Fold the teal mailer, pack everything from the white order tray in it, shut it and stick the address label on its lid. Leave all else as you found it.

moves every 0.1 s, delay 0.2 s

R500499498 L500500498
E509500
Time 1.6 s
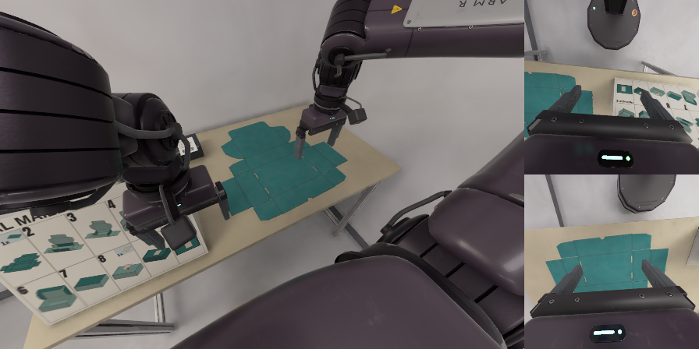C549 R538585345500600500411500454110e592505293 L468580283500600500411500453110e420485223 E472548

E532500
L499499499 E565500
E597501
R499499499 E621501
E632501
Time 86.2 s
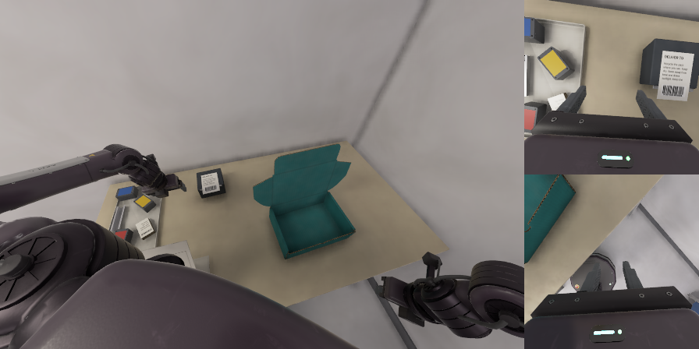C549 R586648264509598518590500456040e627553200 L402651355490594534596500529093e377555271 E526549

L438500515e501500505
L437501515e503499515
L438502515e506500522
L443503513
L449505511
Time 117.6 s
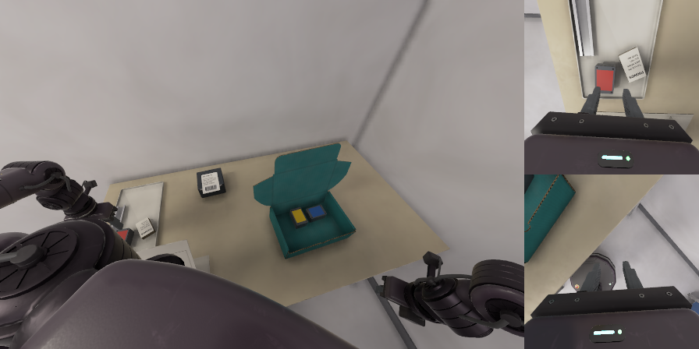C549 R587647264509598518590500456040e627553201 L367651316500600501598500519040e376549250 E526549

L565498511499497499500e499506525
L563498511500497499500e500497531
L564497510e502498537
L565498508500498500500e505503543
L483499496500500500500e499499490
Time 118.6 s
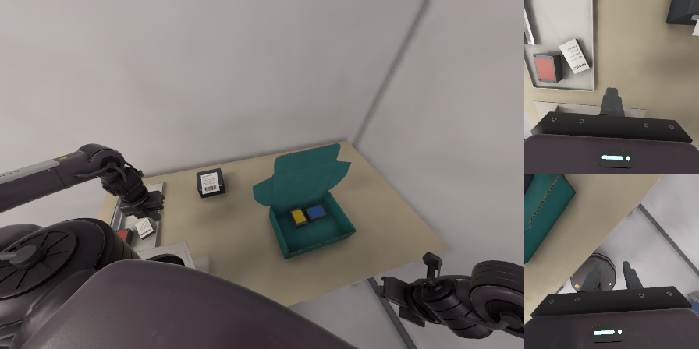C549 R586647264509598518590500456040e627553200 L404648322500600500597500524000e376550261 E526549

L481503496500501500540
L468505492500501500540
L459506490500502500540
L453507489500502500540e500498486
L452507490501502500540e500498487
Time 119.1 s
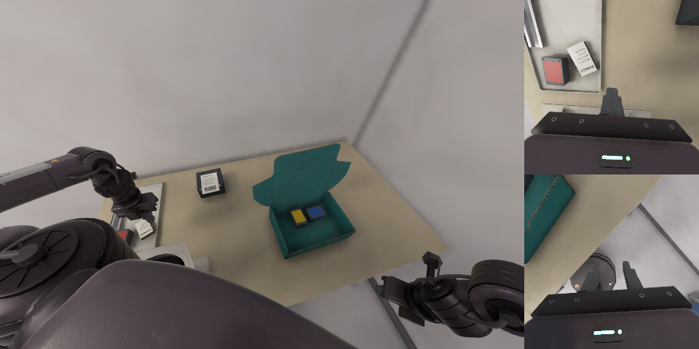C549 R586647264509598518590500456040e626553200 L396649321500600500597500523002e375549257 E526549

L454508491501501500539e501498494
L456510490500501501500e500498497
L463512491e500503502
L470514492500501500500
L479516492500501500500
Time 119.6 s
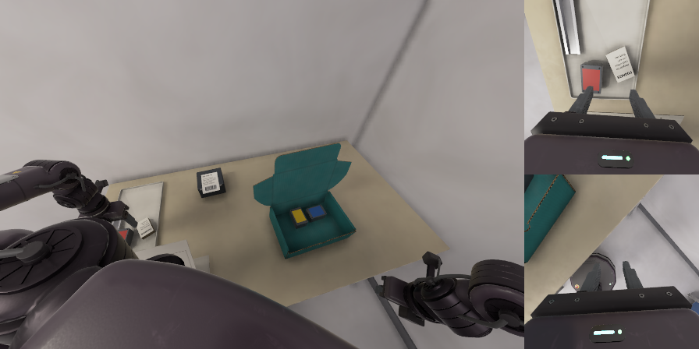C549 R586647264509598518590500456040e627553200 L371654316500600500598500520070e376548252 E526549

L486513494
L493508497
hold
hold
hold
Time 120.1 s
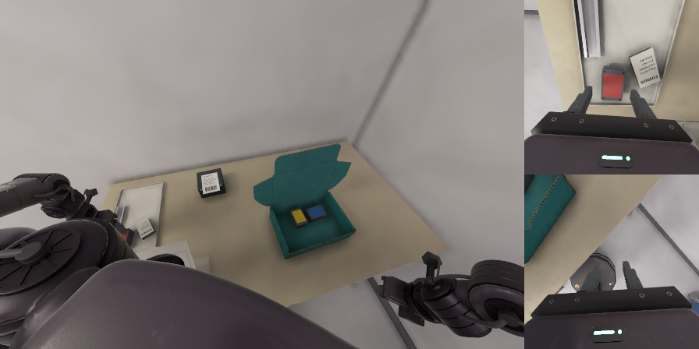C549 R587648264509598518590500456040e627553200 L360662314500600500598500519070e376549255 E526549

L502506496
L503514495
L503519496
L502520498
L501518499e500509509
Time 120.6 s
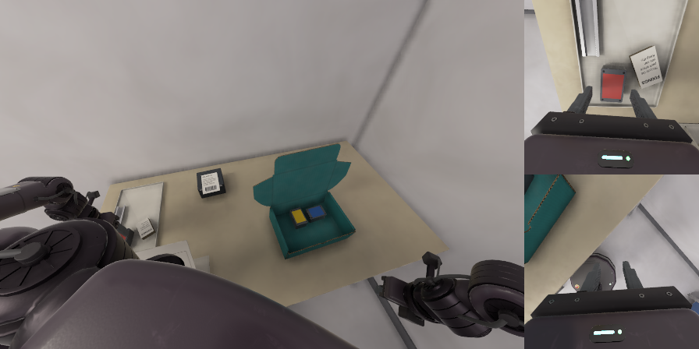C549 R586648264509598518590500456040e627553200 L361665313500600500598500519070e376550256 E526549

L500515498
L501508498
hold
L501499499
L500499499500500500460
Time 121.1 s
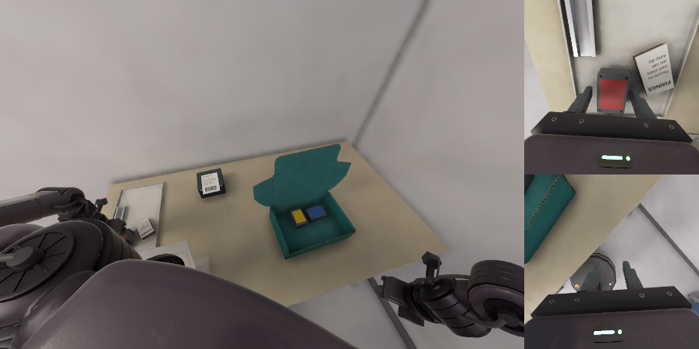C549 R587648264509598518590500456040e627553200 L361675312500600500598500519070e376553260 E526549

L500499499500500500460
L500499499500500500460
L500499499500500500460
L501499499500500500460
L501499499500500500490
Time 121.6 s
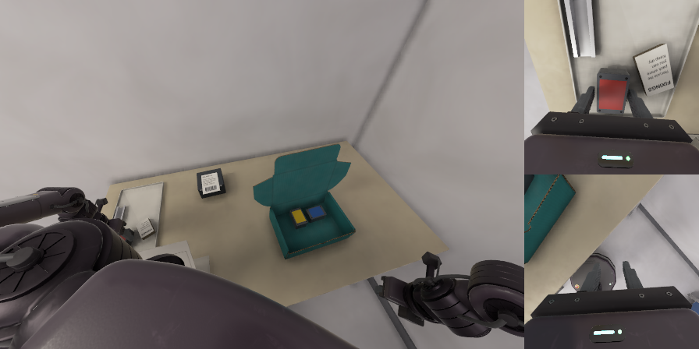C549 R586648264509598518590500456040e627553200 L361675312500600500598500519054e376553260 E526549

L501499499500500500490
L500499498500500500490
hold
hold
L501499499
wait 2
L501489499
L501476499
L501462498
L505454499e501489478
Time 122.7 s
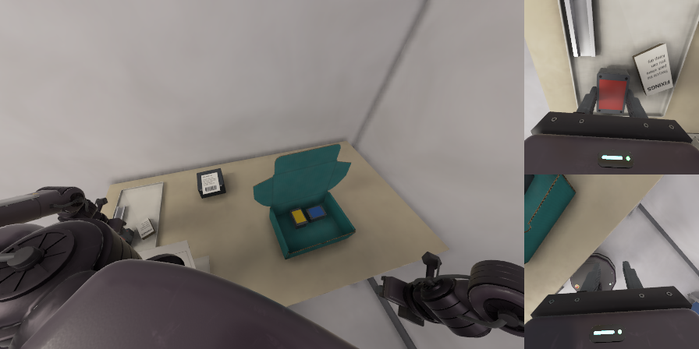C549 R587648264509598518590499456040e627553200 L361673312500600500598500519050e376552260 E526549

L518456502500499500500
L533463506
L548477510500498500500
L559490513500498500500e499505509
L564496514500498500500e498509516
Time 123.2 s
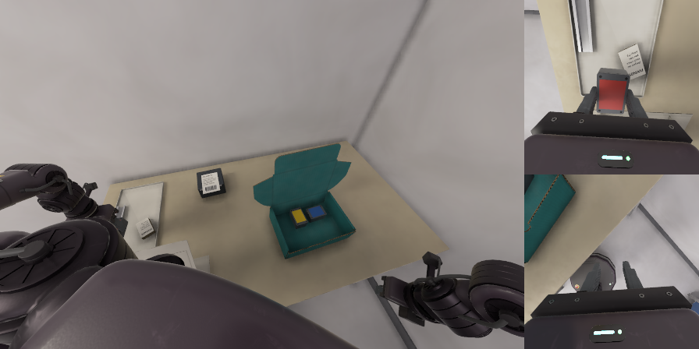C549 R587647264509598518590500456040e627553201 L369651314500600500598500520050e376546250 E526549

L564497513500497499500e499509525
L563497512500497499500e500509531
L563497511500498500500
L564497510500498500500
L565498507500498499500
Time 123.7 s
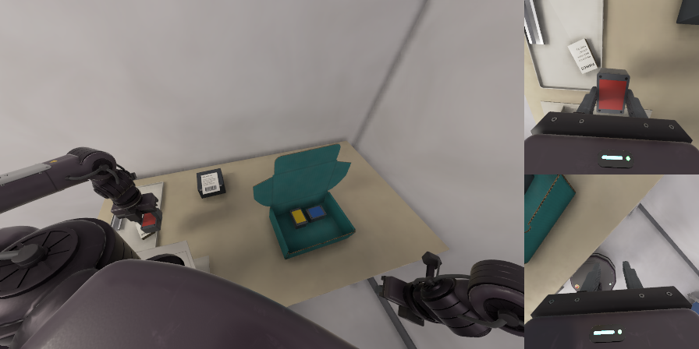C549 R586648264509598518590500456040e627553200 L402648321500600500597500525050e376550259 E526549

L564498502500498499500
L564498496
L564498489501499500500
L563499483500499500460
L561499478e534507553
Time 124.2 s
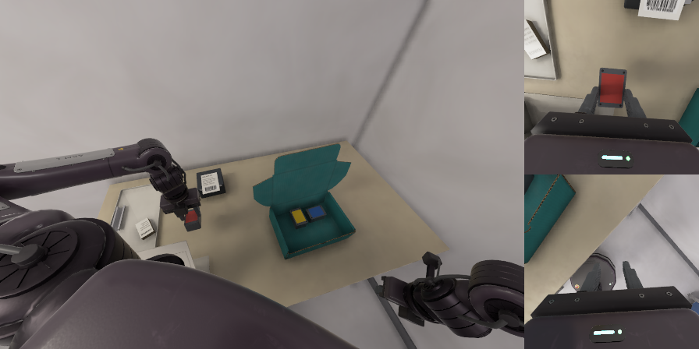C549 R586648264509598518590500456040e627553200 L438647324500600500596500528040e381553285 E526549

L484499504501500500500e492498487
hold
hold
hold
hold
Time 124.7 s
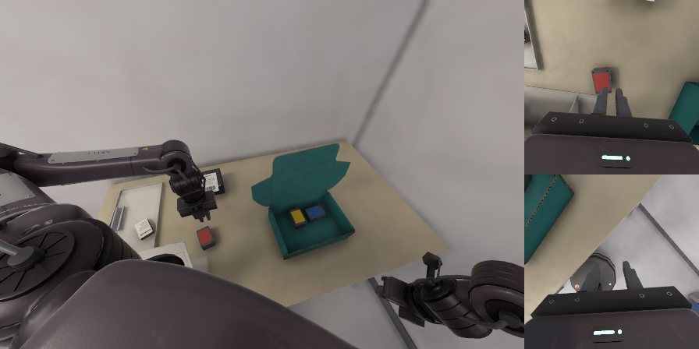C549 R586648263509598518590500456040e625553199 L447647321499600501596501529007e384554292 E526549

L500505498499497500540
L496510493499494500540
L492514489500492500540
L491517488500490499540
L491520488500489499540
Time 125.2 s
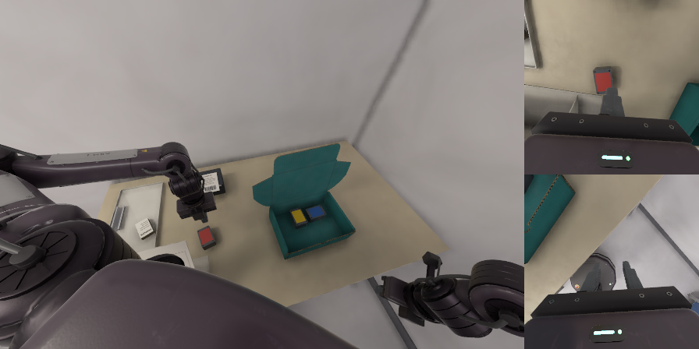C549 R586648264509598518590500456040e626553200 L446650320499600500594501533000e384554292 E526549

L493520491500491500540
L497517494500495500540
L499513497500498500537
L499507498
hold
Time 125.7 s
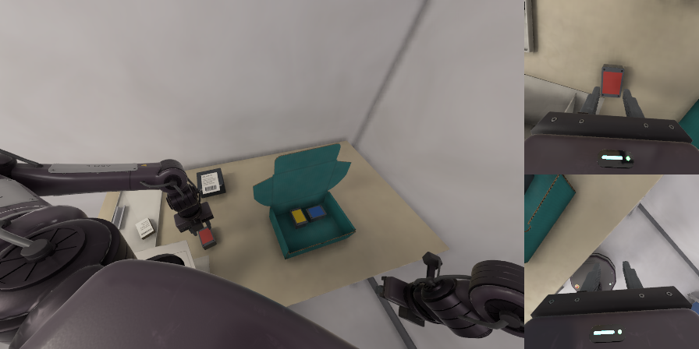C549 R586647264509598518590500456040e627553200 L443660316500600499588500548050e384555291 E526549

L500499499
hold
L500501500
L500509500
L501519499500501500500
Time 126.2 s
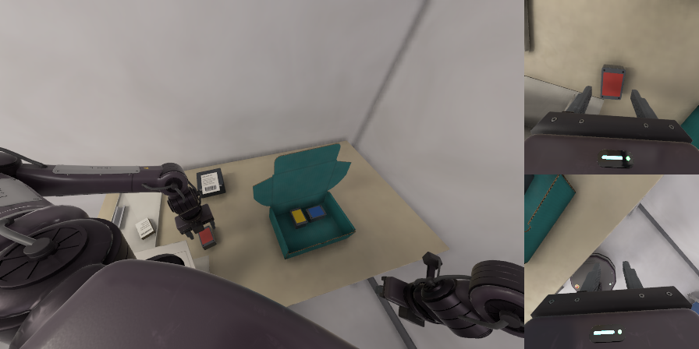C549 R586647264509598518590500456040e626553200 L443662316500600499588500548072e384555291 E526549

L500525499
L500527499
L500524499
L500519499
L500511499
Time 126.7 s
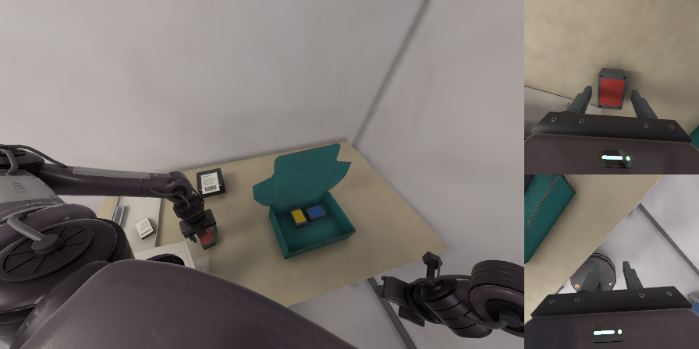C549 R586647264509598518590500456040e626553200 L443673316500600499588501547072e387558296 E526549

hold
hold
L500499499501500500460
L500499499500500500460
L500499499500500500460
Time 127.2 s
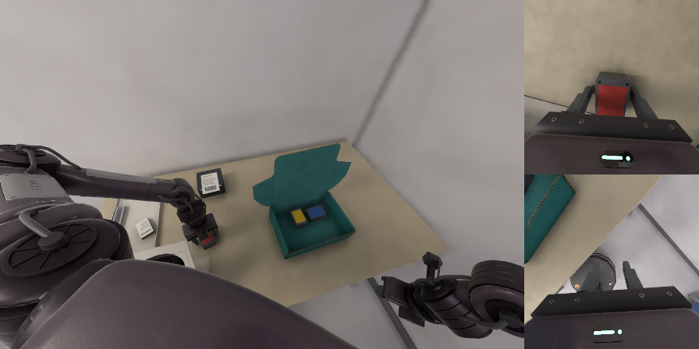C549 R586647264509598518590500456040e626553200 L443678316500600499588500547072e389560299 E526549

hold
L500499499500500500460
L500500499500500500460
L500500499500500500490
L500500499500500500490
